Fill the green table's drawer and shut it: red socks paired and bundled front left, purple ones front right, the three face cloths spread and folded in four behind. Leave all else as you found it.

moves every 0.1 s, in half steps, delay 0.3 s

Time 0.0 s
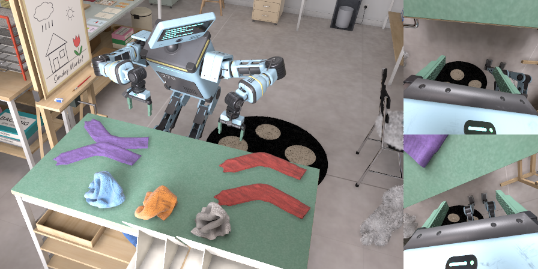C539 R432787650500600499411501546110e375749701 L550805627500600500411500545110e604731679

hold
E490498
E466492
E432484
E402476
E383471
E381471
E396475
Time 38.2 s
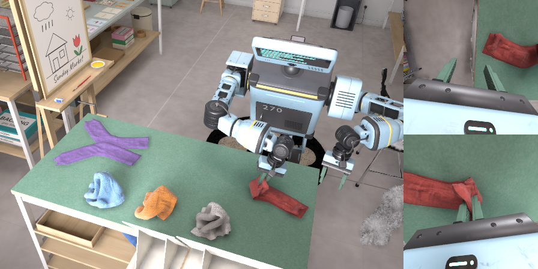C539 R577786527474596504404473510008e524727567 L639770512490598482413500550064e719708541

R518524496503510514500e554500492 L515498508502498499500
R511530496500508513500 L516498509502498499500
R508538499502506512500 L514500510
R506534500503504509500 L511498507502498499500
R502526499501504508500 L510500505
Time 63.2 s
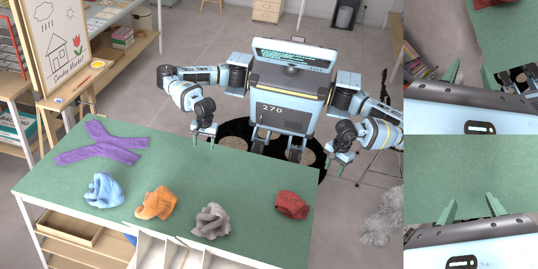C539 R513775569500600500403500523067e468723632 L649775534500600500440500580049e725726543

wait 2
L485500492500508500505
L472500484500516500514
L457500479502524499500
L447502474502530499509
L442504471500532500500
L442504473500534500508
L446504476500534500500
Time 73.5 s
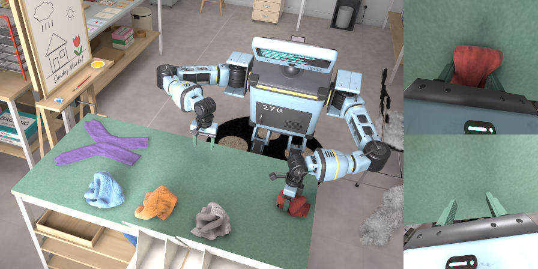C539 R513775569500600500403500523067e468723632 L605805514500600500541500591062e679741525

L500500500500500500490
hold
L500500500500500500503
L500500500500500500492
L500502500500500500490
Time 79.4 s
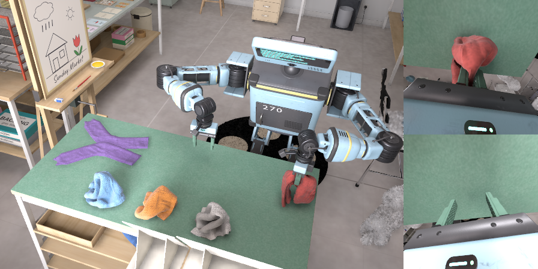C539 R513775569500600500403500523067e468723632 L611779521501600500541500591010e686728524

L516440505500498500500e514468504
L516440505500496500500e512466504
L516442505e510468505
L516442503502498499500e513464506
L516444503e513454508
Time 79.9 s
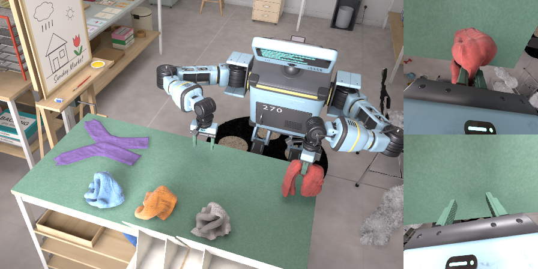C539 R513775569500600500403500523067e468723632 L615763522500600500539500592010e690721525

L512454504500498500500e512456511
L509468503e506476506
L504484501
L502496499
hold
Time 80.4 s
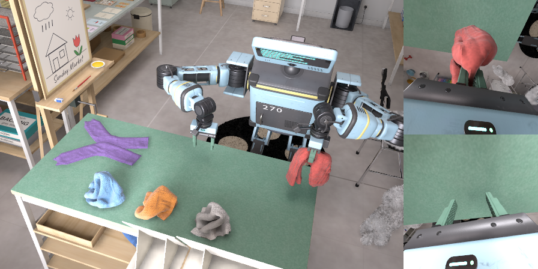C539 R513775569500600500403500523067e468723632 L619749523500600500537500593010e693710527

hold
hold
hold
hold
hold
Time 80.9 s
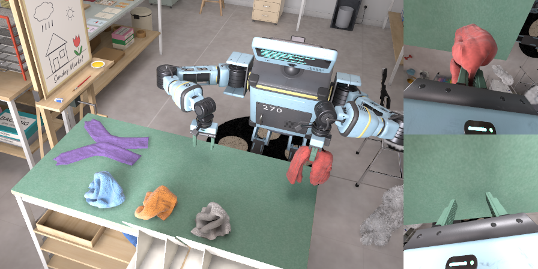C539 R513775569500600500403500523067e468723632 L620747523500600500537500593010e694710527

hold
hold
hold
hold
hold
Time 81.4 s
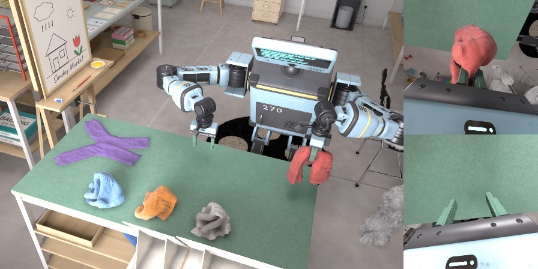C539 R513775569500600500403500523067e468723632 L620747523500600500537500593010e694710527

hold
hold
hold
hold
hold
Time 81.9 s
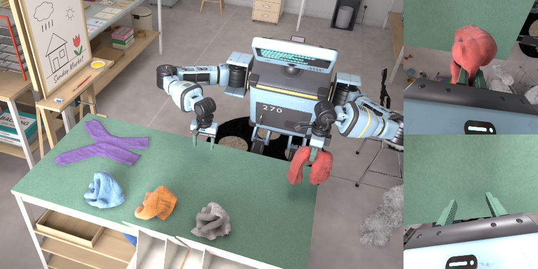C539 R513775569500600500403500523067e468723632 L620747523500600500537500593010e694710527

hold
hold
hold
hold
hold
B499500500
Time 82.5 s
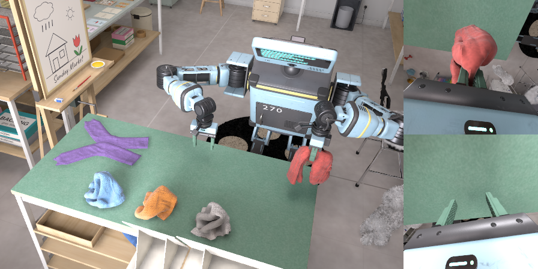C539 R513775569500600500403500523067e468723632 L620747523500600500537500593010e694710527

B493500500
B485501500
B475501500
B465502500
B457502500
B451502501
B445503501
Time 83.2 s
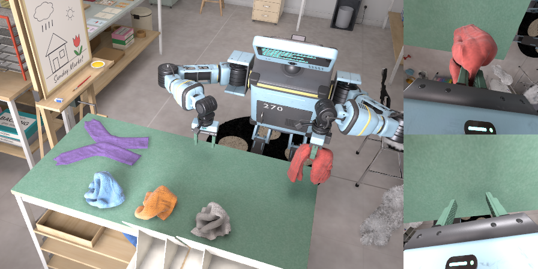C539 R515775572501600501403500523067e471723638 L621747527500600501537500593010e696710533

B439503500
B436503500
B434503501
B432504501
B433504500
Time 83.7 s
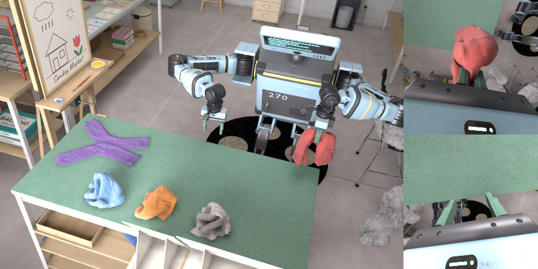C539 R524775597500600501403500523067e481723664 L631747552500600500537500593010e706710560

B435503500
B438503500
B443503500
B448502500
B455502501
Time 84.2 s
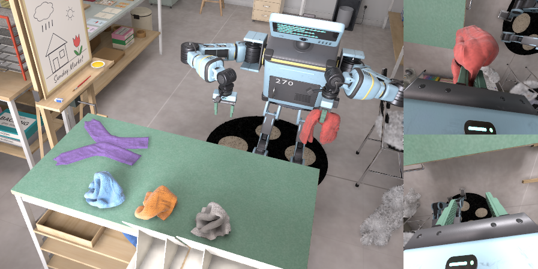C539 R540775635500600500403500523067e494723699 L646747590500600500536500593010e720710594

B462502501
B471501500
B480501500
B490501500
hold
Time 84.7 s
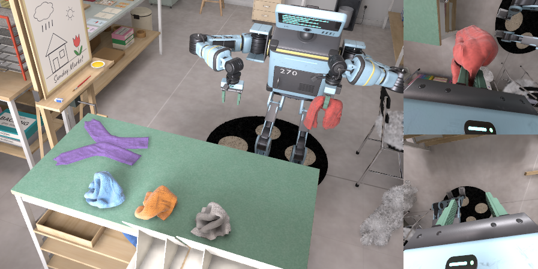C539 R549775659500600500403500522067e504723724 L655747614500600500536500593010e730710620

hold
hold
hold
hold
hold
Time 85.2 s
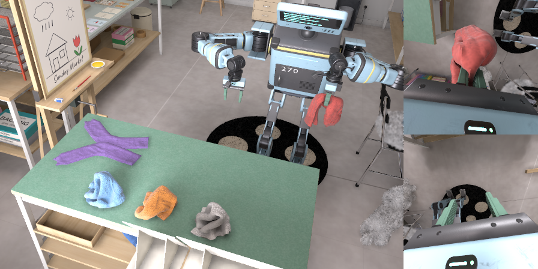C539 R551775665500600500403500522067e506723729 L658747620500600500536500593010e732710625

hold
hold
hold
hold
hold
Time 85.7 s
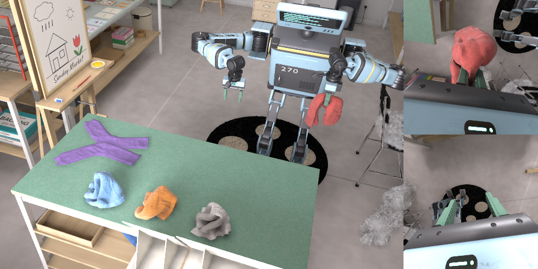C539 R551775666500600500403500522067e506723729 L658747621500600500536500593010e732710625

hold
hold
hold
hold
hold
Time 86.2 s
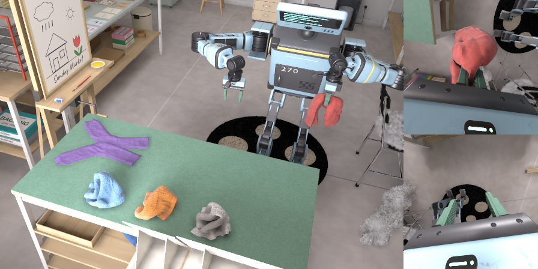C539 R551775666500600500403500522067e506723729 L658747621500600500536500593010e732710625

hold
hold
hold
hold
hold
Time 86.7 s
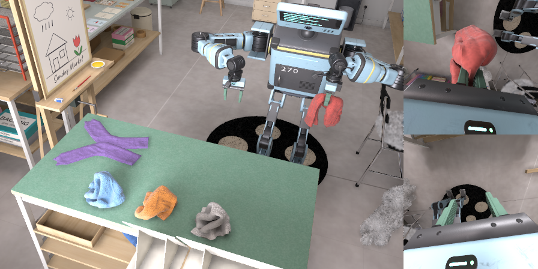C539 R551775666500600500403500522067e506723729 L658747621500600500536500593010e732710625

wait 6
R502500499
R509502497499502496500
R519502494499504492500
R527504491500508487500
R536504488499510484500
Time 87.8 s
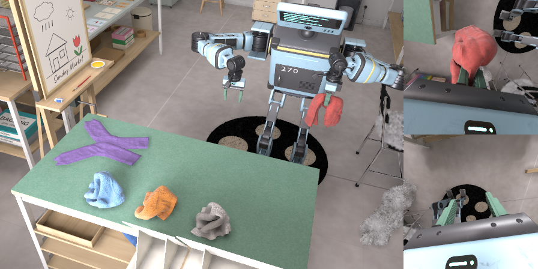C539 R552775666500600500403500523067e506723729 L658747621500600500536500593010e732710625

R544504487498512482500e504498486
R552502485499516477500e504494486
R562500484499518473500e502504487
R570500481502522468500e504506482
R575494479505524465500e503504482
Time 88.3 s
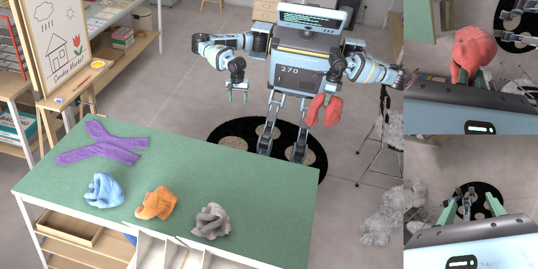C539 R560776663513599499405513530067e507724726 L658747621500600500536500593010e732710625

R580488476506528462500e507504477
R584484474510532459500e507508477
R587478471513536456500e507506477
R587474469517538455500e510508472
R585466465522540451500e508508474
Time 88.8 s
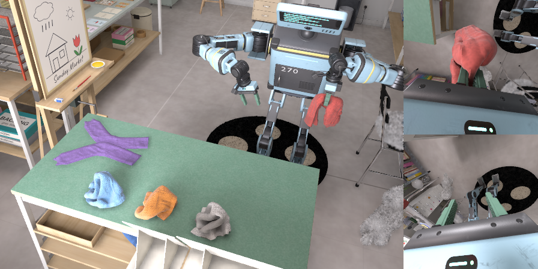C539 R580775658542591496422538550067e508724721 L658747621500600500536500593010e732710625

R584460460525544448500e510510473
R578456455529546448500e510510473
R570454450535546446500e511510471
R563454441541548444500e515516468
R553456436545550445500e513516470
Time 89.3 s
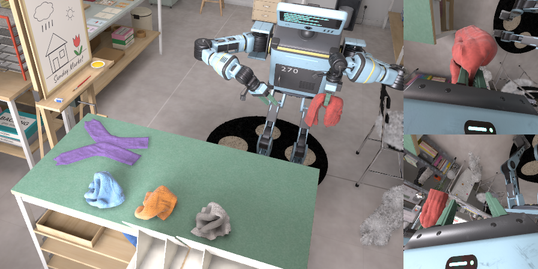C539 R604766649575565488468552580067e511726713 L658747621500600500536500593010e732710625

R541458432547552444500e517516469
R531466427551552443500e517514469
R517476425551552443500
R508488422553552445500
R498500423556552446500
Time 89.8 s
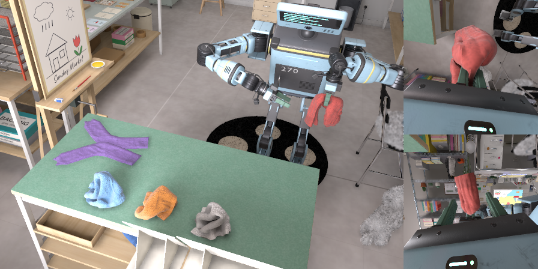C539 R619755634589533470524521595067e515730704 L658747621500600500536500593010e732710625

R489512423556554446500
R481526430553554449500
R476538439553552451500e524516471
R473548450550552454500e524508471
R472558461548552459500e525512473
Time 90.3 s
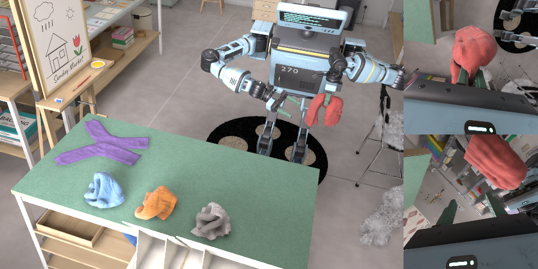C539 R622752611575511435559447560067e521734696 L658747621500600500536500593010e732710625

R472564471545550464500e523516475
R470570485544550467500e524516477
R471572495541550470500e524514477
R474570504536546475500e523514480
R475570514534544481500e525512479
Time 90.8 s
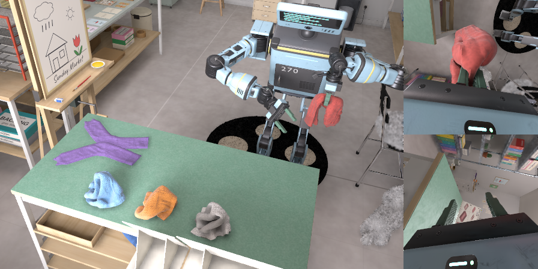C539 R615766598543522413542409498067e527738688 L658747621500600500536500593010e732710625

R476564523531542486500e523510482
R480560530528538489500e522514484
R481556532525536492500e522512484
R482550533523534494500e520508485
R484542535520530498500e519508487
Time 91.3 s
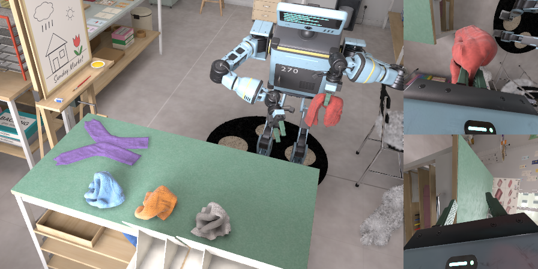C539 R608785600512547412509412454067e533742683 L658747621500600500536500593010e732710625

R486536534518526498500e517508488
R489530531515522499500e515506489
R490524528513518502500e514506491
R491518524511516503500e511504494
R494514519507514502500e509504495
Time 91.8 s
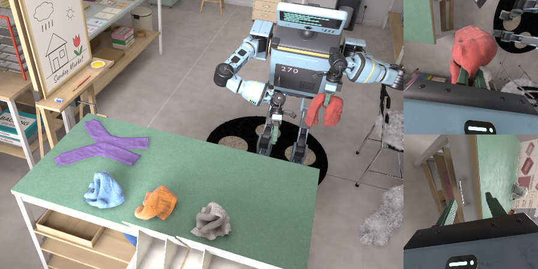C539 R603798610490564424487423437067e538745680 L658747621500600500536500593010e732710625

R494512515504510501500e505504496
R497506509
R499502504503502501500
hold
R500500500500500500500
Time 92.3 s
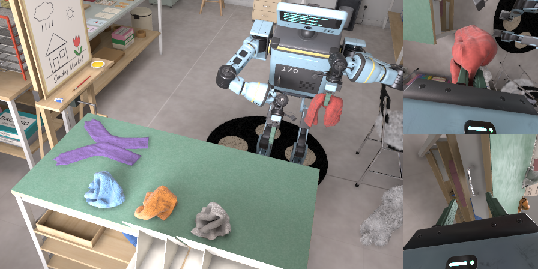C539 R601803616479570432478429433067e541746678 L658747621500600500536500593010e732710625

hold
R500500500
hold
R499502498500500500494
R497510491
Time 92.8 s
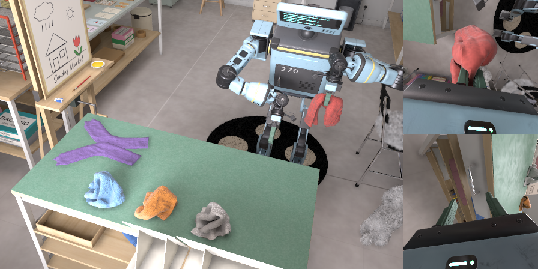C539 R601803616478571433478429433067e541746678 L658747621500600500536500593010e732710625

R494520481500500500489
R491530472
R488536464500500500489
R487540462
R489538466500500500494
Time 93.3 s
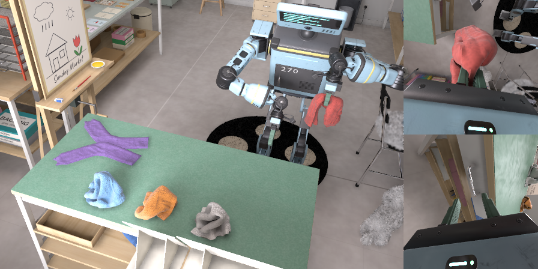C539 R600807614478571433478429433050e542747678 L658747621500600500536500593010e732710625

R491530472
R494518481
R497508492
R499502498
hold
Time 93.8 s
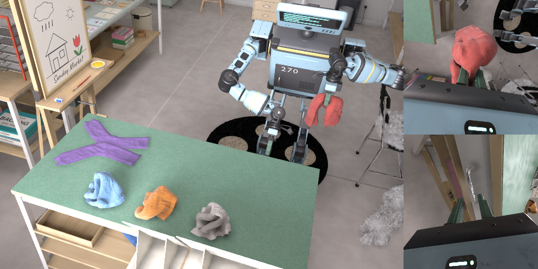C539 R597816604477571433478429433033e545752677 L658747621500600500536500593010e732710625

hold
R498506494
R496512489e504498499
R494518483e508500497
R492520477499500498500e508506497
R492524477e509510497
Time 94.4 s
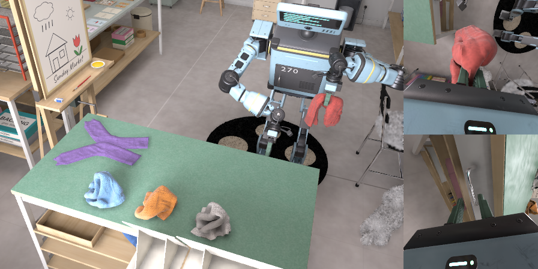C539 R597818603478571433478429433033e545752677 L658747621500600500536500593010e732710625

R492524477
R494524477
R492524477
R494518481
R496512487
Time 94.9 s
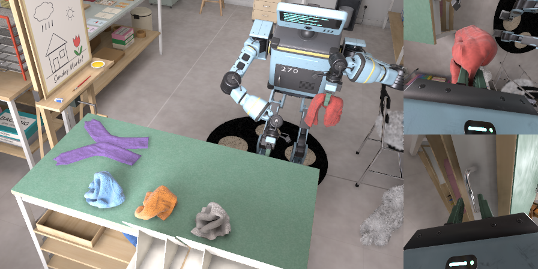C539 R595824597478571433477429433033e548754676 L658747621500600500536500593010e732710625

R498506494
R499502498
hold
hold
R500500500500500500483
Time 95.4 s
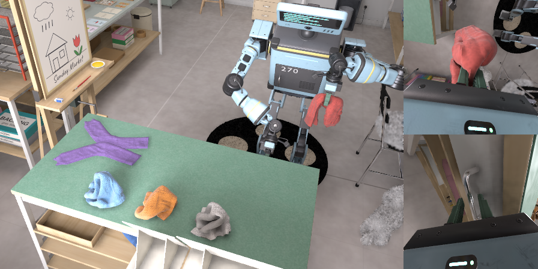C539 R593828593478571433478429433033e551756676 L658747621500600500536500593010e732710625

hold
hold
hold
R500500500500500500484
hold
hold
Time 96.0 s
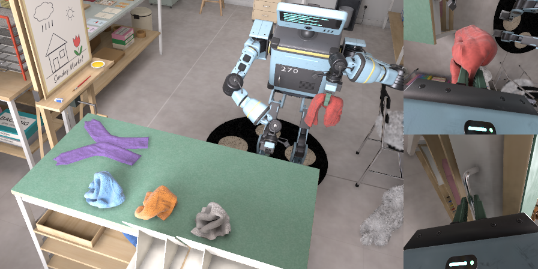C539 R593828593478571433478429433016e551756676 L658747621500600500536500593010e732710625

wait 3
R503504508
R506504517
R509504528
R514504542
R516504547502500499500
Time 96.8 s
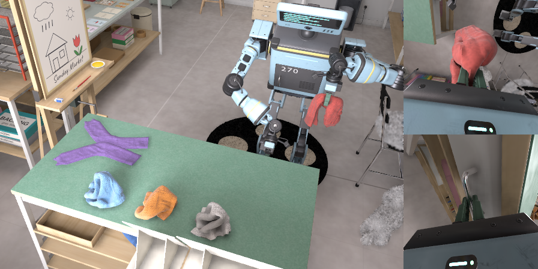C539 R593827593478570432478429433010e551756676 L658747620500600500536500593010e732710625

R516504549
R516504549
R516504547
R516504549
R516504549
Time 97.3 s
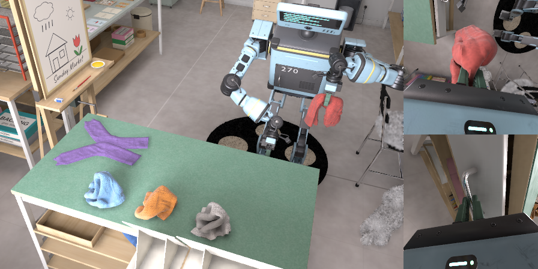C539 R596827601478570432478429433010e548758678 L658747620500600500536500593010e732710625

R514504550
R514504550
R514504550
R514504548
R514504548
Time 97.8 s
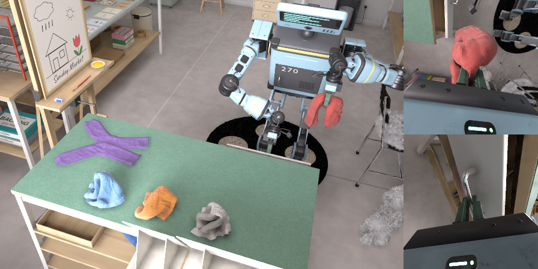C539 R600827613478570432478428434010e546760680 L658747620500600500536500593010e732710625

R514504550
R514504550
R514504550
R514504550
R514504550
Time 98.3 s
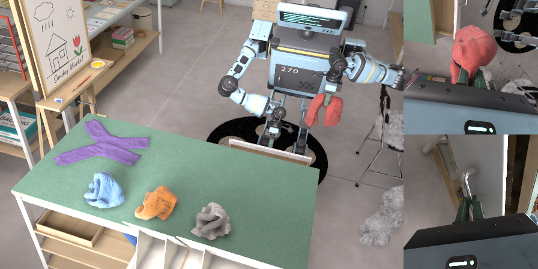C539 R603827623478570432478428434010e545763683 L658747620500600500536500593010e732710625

R513504546
R510504537
R507504527
hold
hold
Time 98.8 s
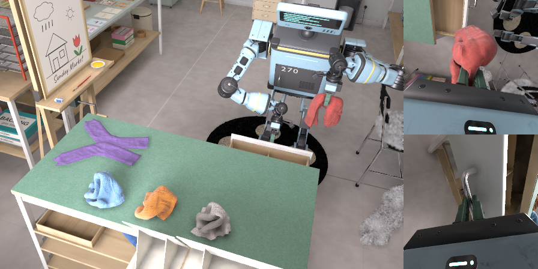C539 R607827633478570432478428434010e545766685 L658747621500600500536500593010e732710625

hold
R502504512
R504504518
R505504522
R505504522
R505504522
